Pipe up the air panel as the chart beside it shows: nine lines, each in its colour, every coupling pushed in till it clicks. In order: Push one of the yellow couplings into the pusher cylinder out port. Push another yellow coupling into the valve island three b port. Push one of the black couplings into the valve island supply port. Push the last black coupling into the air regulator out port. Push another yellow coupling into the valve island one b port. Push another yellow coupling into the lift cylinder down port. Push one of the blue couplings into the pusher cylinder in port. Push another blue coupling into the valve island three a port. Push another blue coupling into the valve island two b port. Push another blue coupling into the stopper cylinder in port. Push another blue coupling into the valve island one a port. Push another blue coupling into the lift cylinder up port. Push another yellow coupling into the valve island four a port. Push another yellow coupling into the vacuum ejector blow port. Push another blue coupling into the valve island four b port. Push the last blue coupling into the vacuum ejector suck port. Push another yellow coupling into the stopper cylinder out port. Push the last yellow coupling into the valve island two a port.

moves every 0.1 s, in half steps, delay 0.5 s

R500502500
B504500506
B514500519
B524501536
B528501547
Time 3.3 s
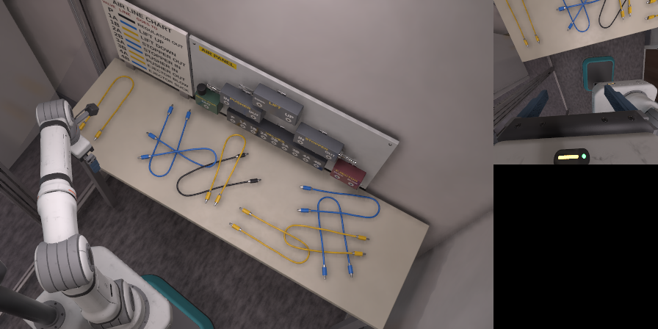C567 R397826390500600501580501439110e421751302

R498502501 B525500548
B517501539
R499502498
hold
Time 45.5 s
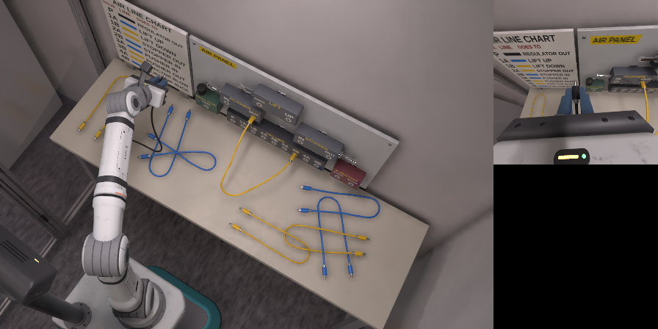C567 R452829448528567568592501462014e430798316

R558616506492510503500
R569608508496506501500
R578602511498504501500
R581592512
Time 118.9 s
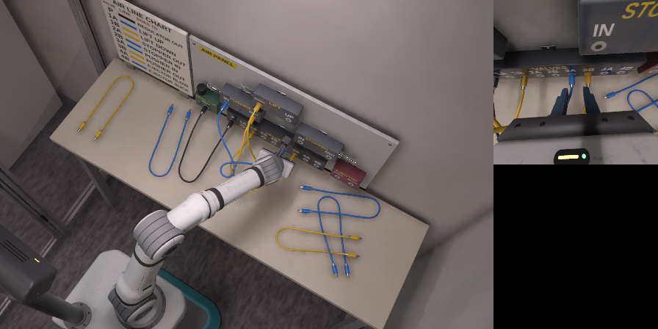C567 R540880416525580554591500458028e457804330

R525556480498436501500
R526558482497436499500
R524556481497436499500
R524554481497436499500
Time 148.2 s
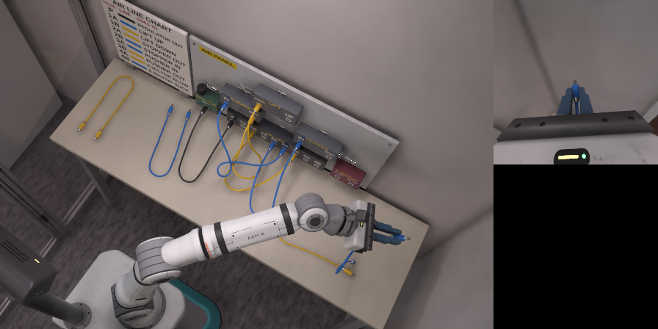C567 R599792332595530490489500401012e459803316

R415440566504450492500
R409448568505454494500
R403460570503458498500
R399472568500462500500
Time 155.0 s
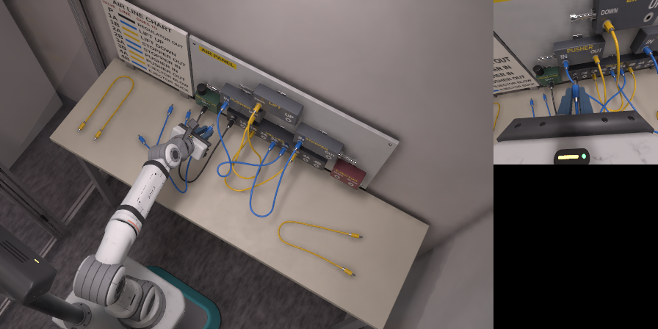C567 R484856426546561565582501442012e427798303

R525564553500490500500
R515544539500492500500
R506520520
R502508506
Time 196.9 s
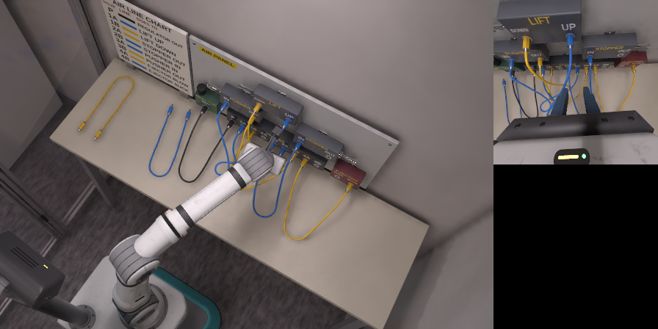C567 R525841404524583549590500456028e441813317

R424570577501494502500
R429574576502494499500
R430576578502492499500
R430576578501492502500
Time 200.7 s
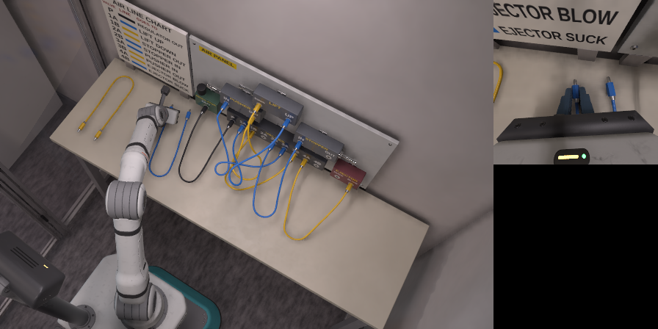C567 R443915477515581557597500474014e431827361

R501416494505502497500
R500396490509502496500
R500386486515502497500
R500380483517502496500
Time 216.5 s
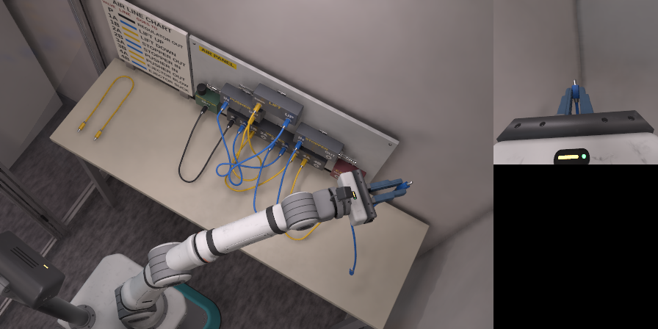C567 R593762351597496525526500403013e464819317

hold
hold
hold
hold
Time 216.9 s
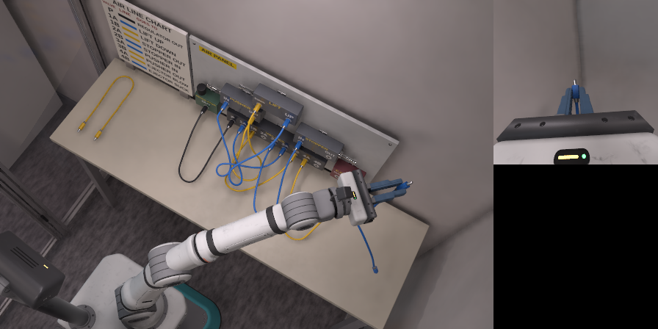C567 R593762351597496525526500403013e464819317

hold
hold
hold
hold
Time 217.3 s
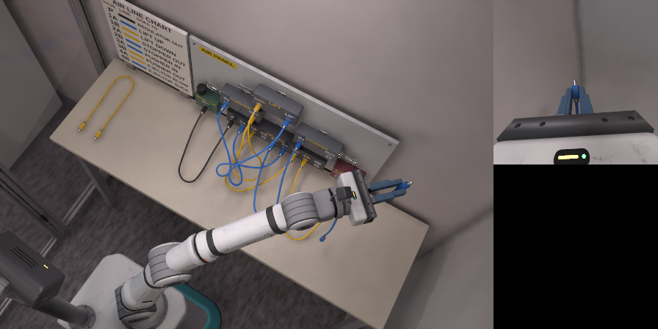C567 R593762351597496525526500403013e464819317

hold
hold
hold
hold
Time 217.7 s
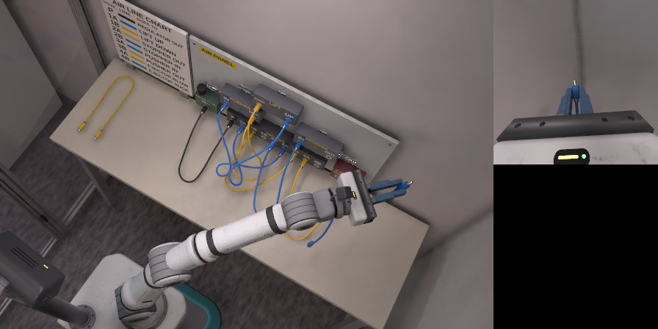C567 R593762351597496525526500403013e464819317

hold
hold
hold
hold
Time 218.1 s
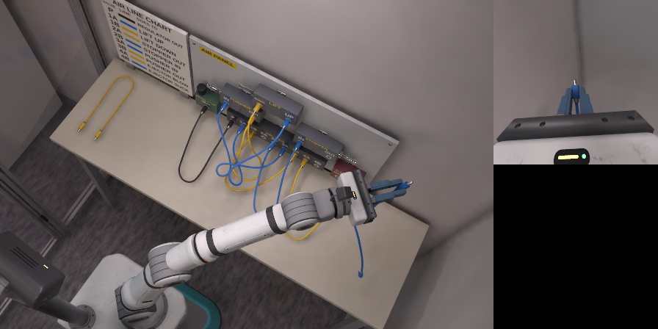C567 R593762351597496525526500403013e464819317

hold
hold
hold
hold
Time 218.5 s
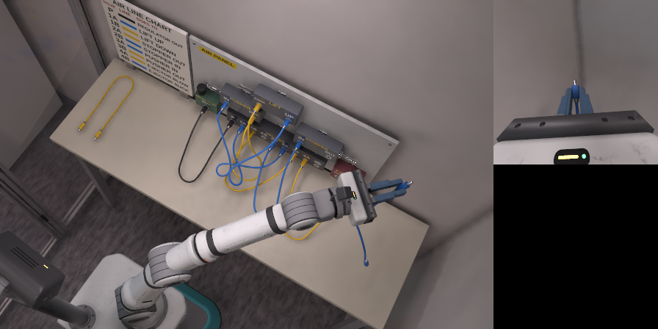C567 R593762351597496525526500403013e464819317

hold
hold
hold
hold
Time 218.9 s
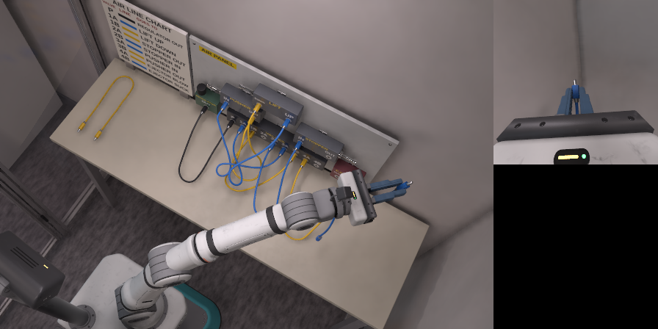C567 R593762351597496525526500403013e464819317

hold
hold
hold
hold
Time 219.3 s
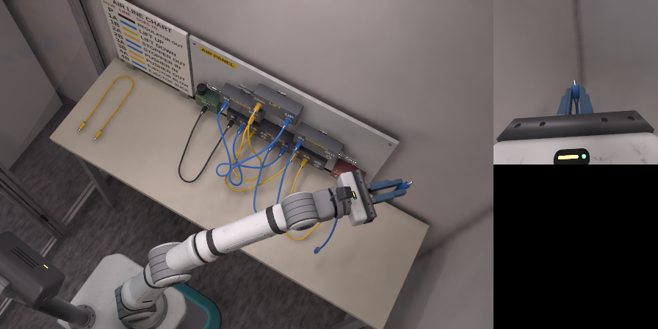C567 R593762351597496525526500403013e464819317

hold
hold
hold
hold
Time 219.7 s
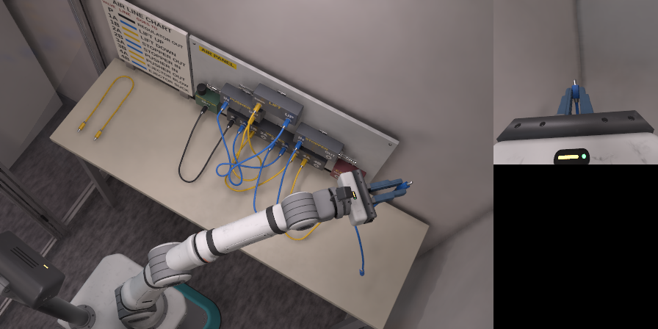C567 R593762351597496525526500403013e464819317

hold
hold
hold
hold
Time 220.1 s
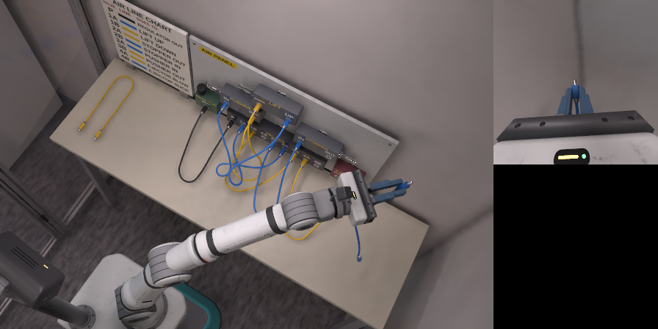C567 R593762351597496525526500403013e464819317

hold
hold
hold
hold
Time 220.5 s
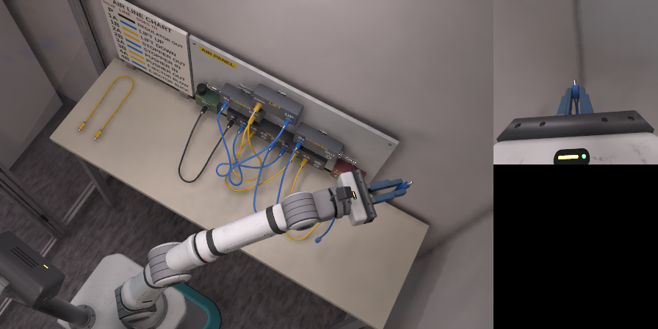C567 R593762351597496525526500403013e464819317

hold
R513516505500498500500
R531534513500496500500
R553556520499492498500
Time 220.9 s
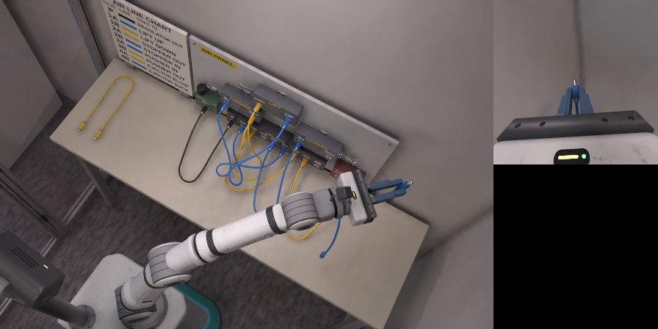C567 R593762351597496525526500403013e464819317

R563566524501490497500
R562562523502490499500
R553552520500490500500
R534538513500492500500
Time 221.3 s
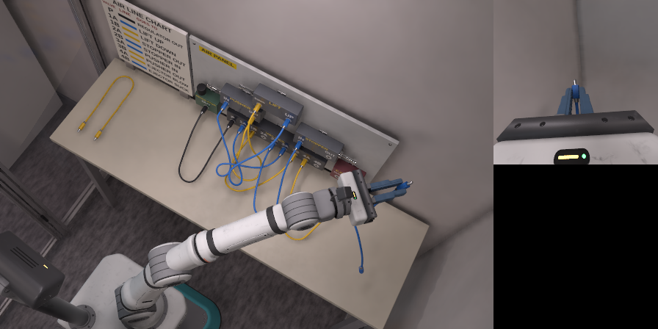C567 R594763351596496526526500403013e464819317

R521532510500492500500
R513530508499492503500
R510530508498494504500
R501528509497494507500
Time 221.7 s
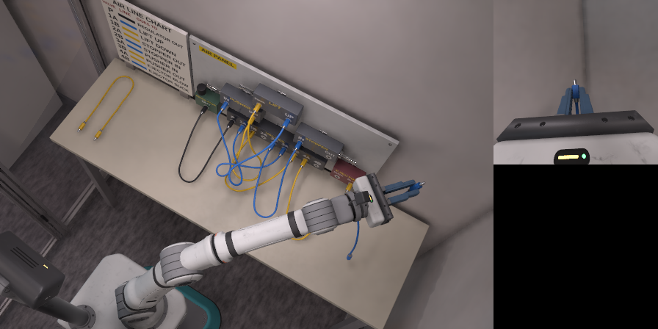C567 R607775356595496532532500405013e472822318

R495530511497492507500
R490530507496492508500
R484534509495490511500
R467546513491486516500
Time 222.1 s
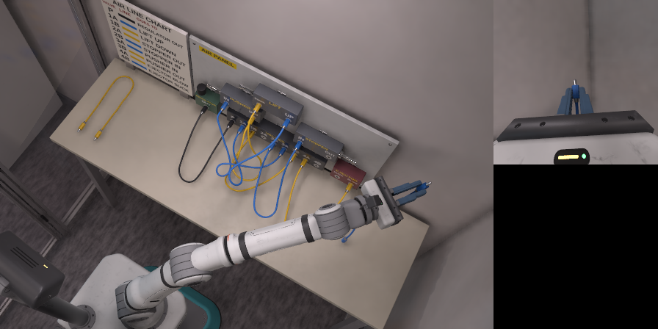C567 R613782358593496538538500407013e477825318

R453564516487482524500
R436580520482476530500
R424594524477470533500
R421600526475468534500
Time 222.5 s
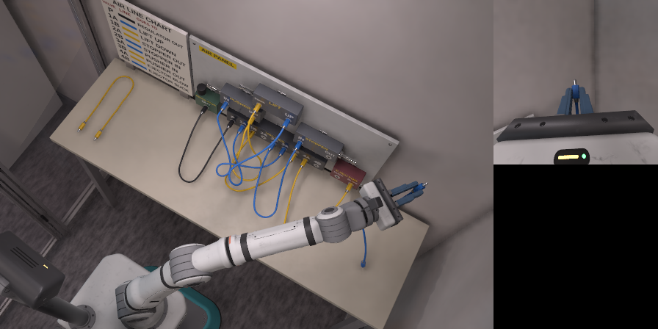C567 R612789360590502543543500410013e476824317

R421602526472470534500
R421604526470470533500
R421604526468470532500
R427606529471472528500
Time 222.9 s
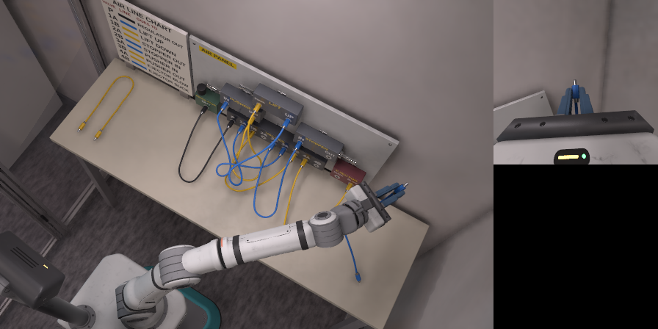C567 R603801364582520553554500416013e469821315

R434610531470476523500
R440614532472480519500
R446616535475482517500
R456616542480486514500
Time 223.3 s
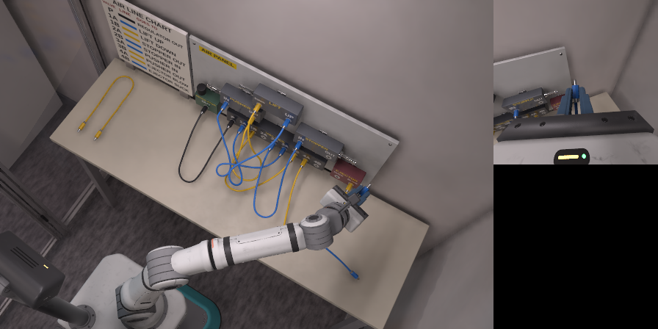C567 R586823370561549562572500430013e462818314

R467614554484490511500
R478610566487494506500
R488602577491496504500
R496592583
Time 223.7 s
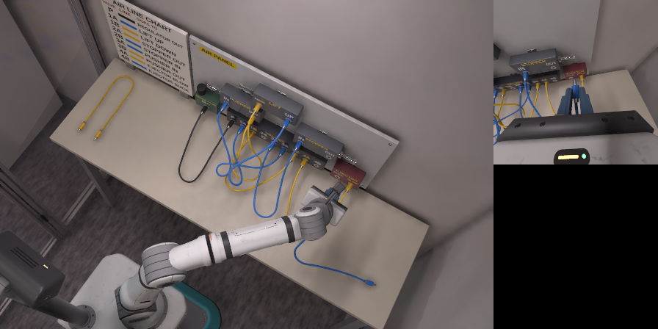C567 R571846376540571558583500444013e460817316

R503578581498500501500
R503560564
R504540544500502500500
R502520520
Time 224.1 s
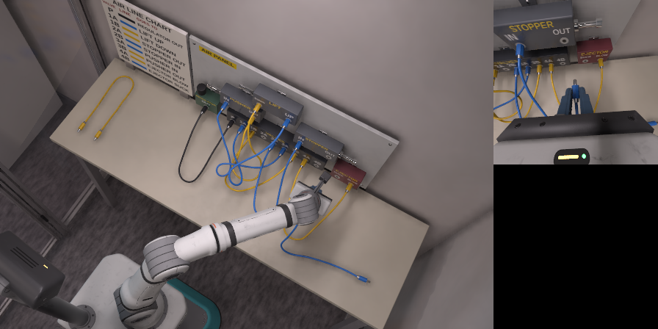C567 R564870388529580552587500451013e462819321

hold
hold
hold
R500502500
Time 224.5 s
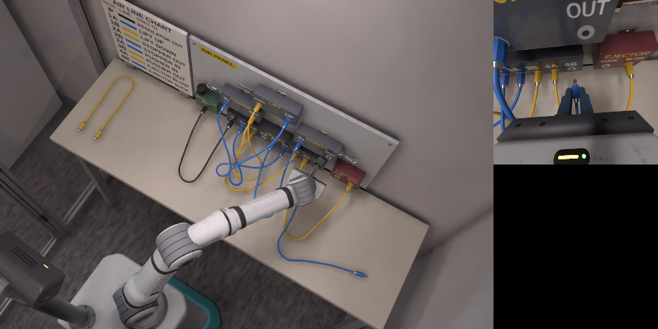C567 R564887405528582550588500452013e469823330

hold
hold
R501502502
R503502505
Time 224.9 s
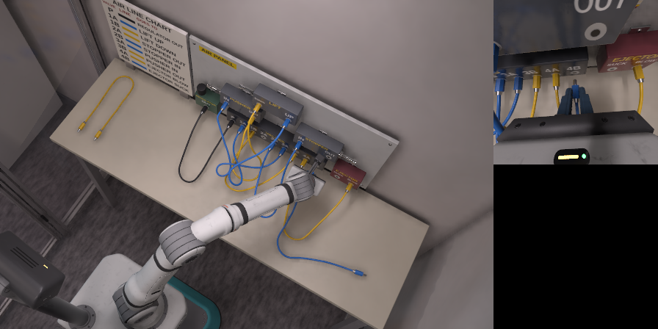C567 R564890407528582550587500451013e470824332

R506500508502498499500
R507500510
R507502510
R505504511
R504502509
R506500508
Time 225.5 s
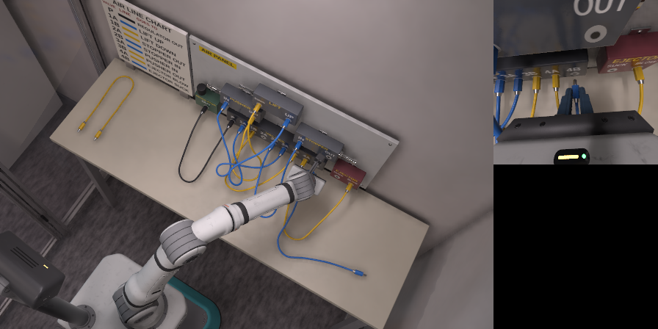C567 R565890408528582550587500451013e470824332

R507502510
R506502513
R507502514
R509502516
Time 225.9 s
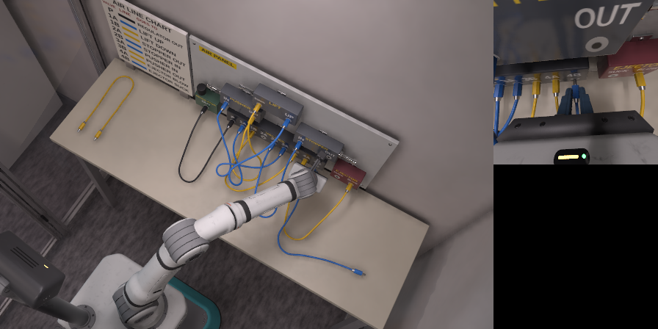C567 R566890410528582550588500452013e472826333

R509502516
R511502519
R512502521
R510502518
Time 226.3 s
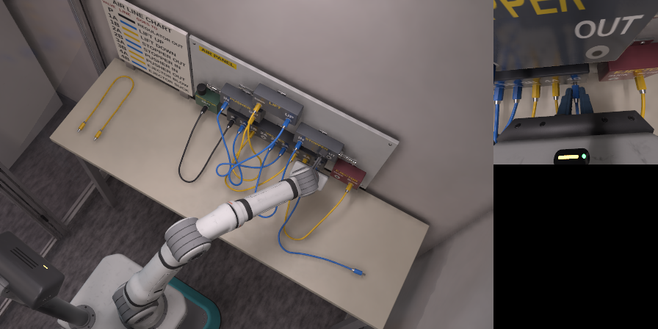C567 R567889412528582550588500452013e473827335

hold
R505502511
R503502508
R503502505
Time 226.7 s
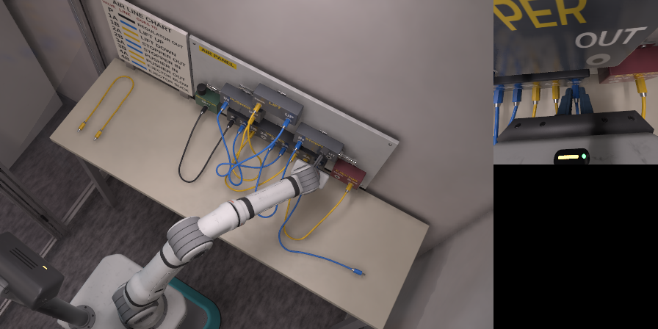C567 R568889413527583550588500452013e475828336

hold
hold
R501502502500500500500
hold
hold
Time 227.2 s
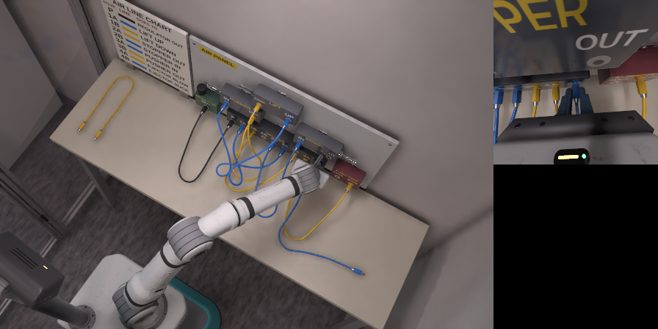C567 R568889413527582550588500452013e475828336

hold
R500502500
hold
hold
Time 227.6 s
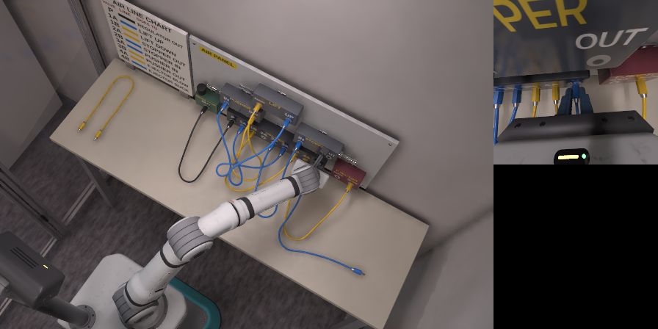C567 R568889413527582550588500452013e474828336

hold
R500502500500500500515
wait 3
R499500498
R495486489502500499500
R492468474502504499500
R495442455500512500500
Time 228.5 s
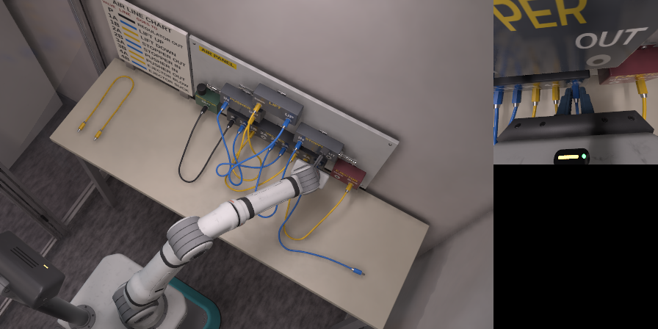C567 R568890413527582550588500452019e474827336

R507428439498522501500
R529434422498538501500
R545454410498552501500
R554484406498560501500
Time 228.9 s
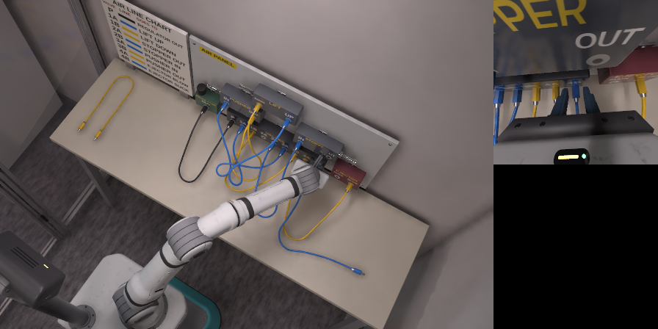C567 R567887412528582551587500451028e472826333

R553508405499562498500
R555520404499564498500
R555520404498564501500
R556522402498566501500
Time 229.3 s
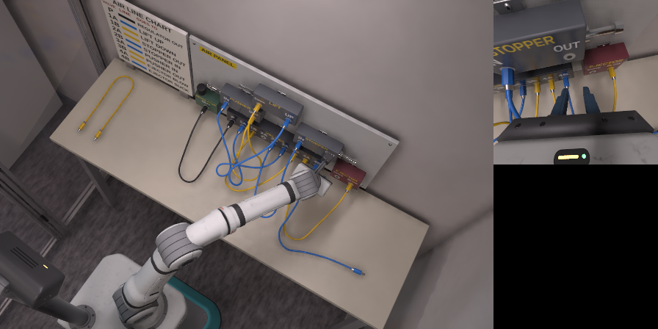C567 R569875400536582545578500438028e468822329

R556522402497566499500
R555526401499564498500
R555536401500562500500
R553558405500554500500
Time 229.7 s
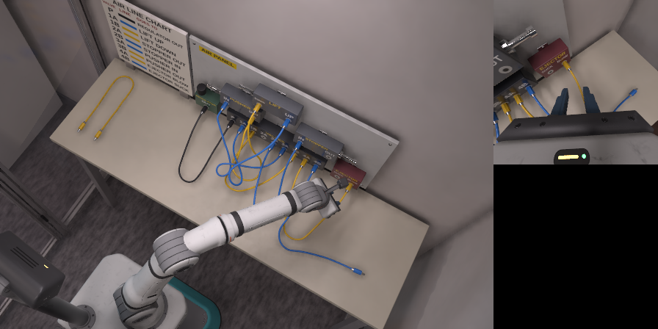C567 R581873379551582525543500410028e467821325

R547578414497544499500
R538592428497532499500
R529594443499522498500
R516580467499512498500
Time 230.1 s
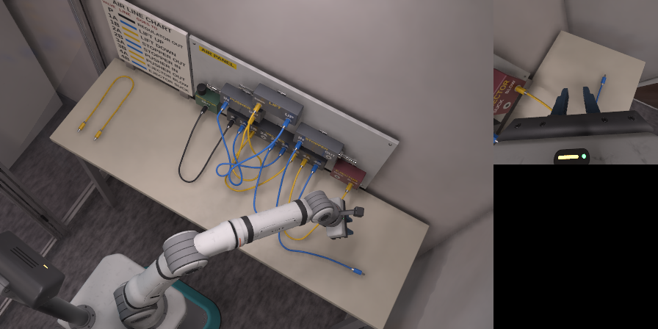C567 R593878358556583498496500400028e474824325

R505558487
R501530497500500500500
R500512500
hold
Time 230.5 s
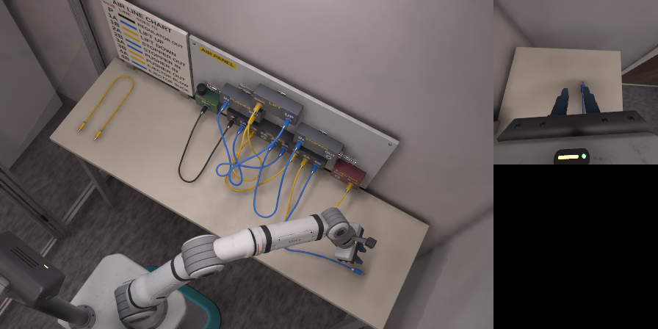C567 R603892339552583479463500407028e484831324

hold
hold
R497520502499498498500
R494540502
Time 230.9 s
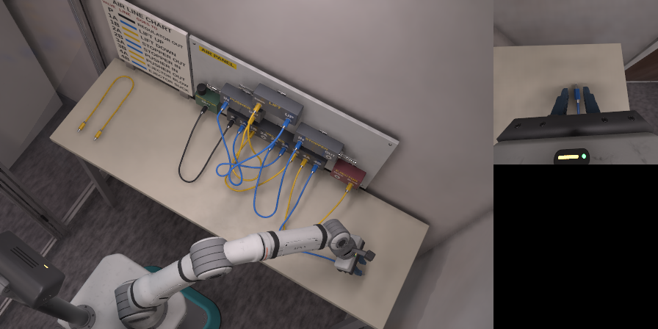C567 R605905335552582476458500409028e489834324

R496550501499498498500
R500546500
R500530500
hold
hold
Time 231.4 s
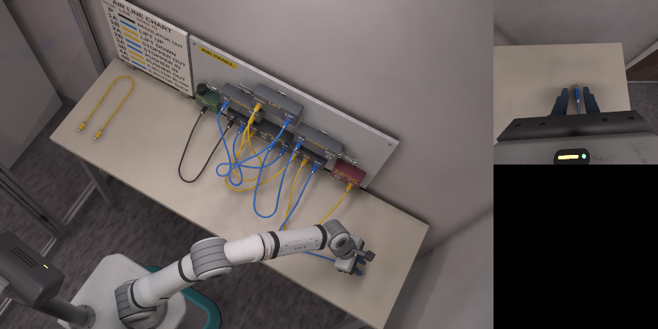C567 R605906335552582477459500409028e489834324

hold
hold
R500502500500500500472
hold
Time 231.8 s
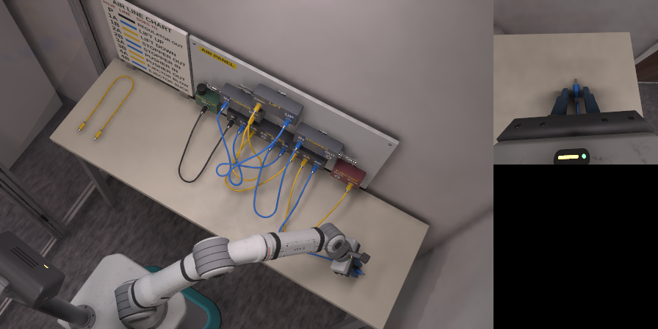C567 R604915335553582477460500409028e490835325

hold
hold
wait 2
R500490500
R500472500
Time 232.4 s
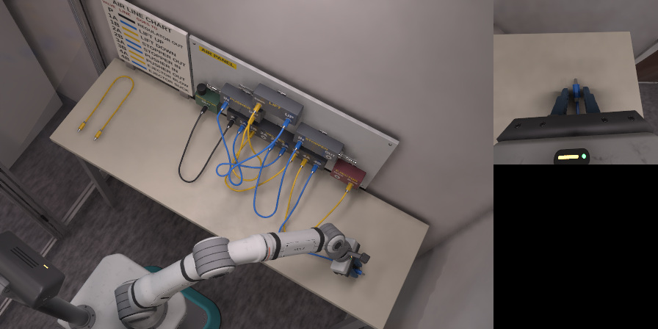C567 R604915335553582477460500408027e490835325

R496450508500494500500
R490428521500486500500
R480420545500472500500
R469428568500454500500
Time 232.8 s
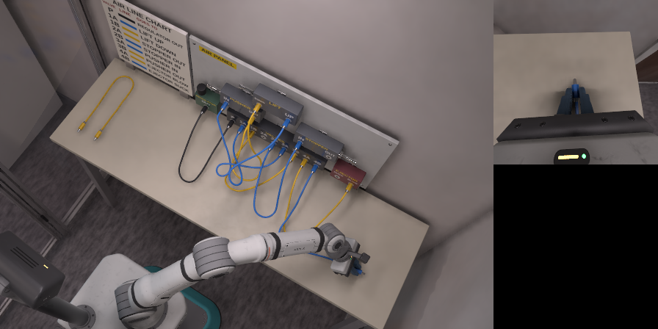C567 R604915335553582477460500408014e490835325

R463438584501444502500
R461440591501442502500
R462444592501440502500
R460450593501440502500
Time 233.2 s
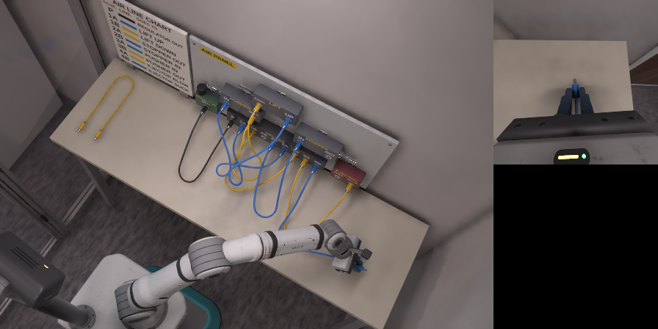C567 R603905337554582479464500407013e486832324

R462462592501440502500
R462474592501440502500
R465490593501440502500
R469508589501440502500
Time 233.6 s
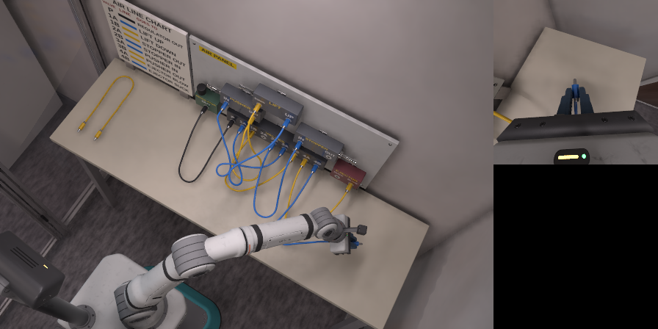C567 R596890354558582500501500400013e476826324

R475526583501442502500
R482540573503446501500
R488544557503454501500
R494538541501466502500
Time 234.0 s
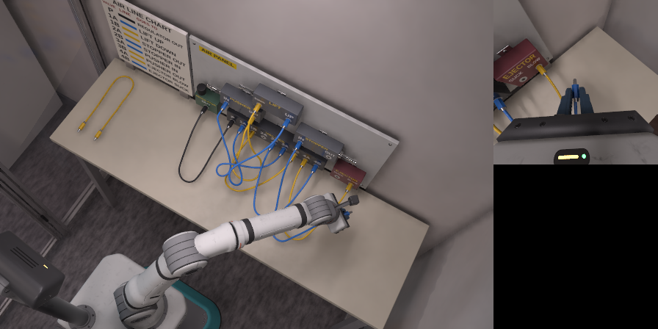C567 R588881374551582525544499410013e472824325

R495524525500480500500
R498512511500492500500
hold
hold
